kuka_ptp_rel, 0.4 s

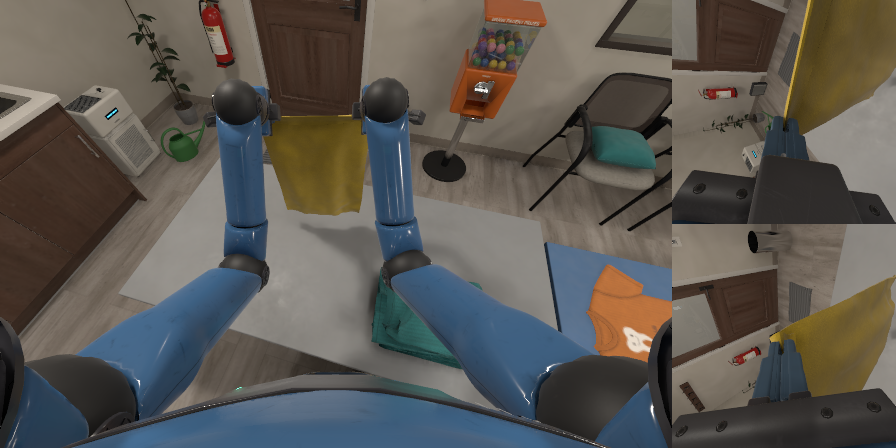R joints -16 39 106 -12 -96 -81, 708 -79 1326, 76 1 -64, -64 -1 -76, 4. L joints -6 37 111 -6 -98 -86, 701 170 1327, 76 1 -65, -65 -1 -76, 4. Torso joints 826. Base. Head 0 56. Camera 107 2 1739, 56 0 -83, 0 -100 0

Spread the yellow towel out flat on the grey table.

R: PTP_REL {A1 0.25, A2 0.12, A3 -0.61, A4 0.25, A5 0.39, A6 0.01}
R: GRIP(0.2)
L: PTP_REL {A1 -0.12, A2 0.19, A3 -0.71, A4 -0.11, A5 0.39, A6 0.07}
L: GRIP(1.3)
SET_base({forward 9.1, left 97.0, turn_left 12.35})
